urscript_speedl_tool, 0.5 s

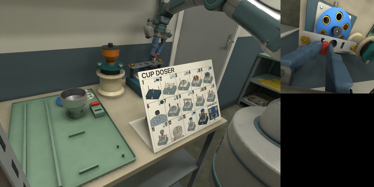R 103 282 979, -19 97 -14, -83 -23 -51, 17. Base. Camera 483, 4 50 86, 100 -8 0

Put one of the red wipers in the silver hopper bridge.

speedl(in_tool([-0.001, -0.005, 0.017, -0.01, 0.01, -0.02]), a=5)
rq_move(255)
set_base([0.000, 0.000, 0.000])
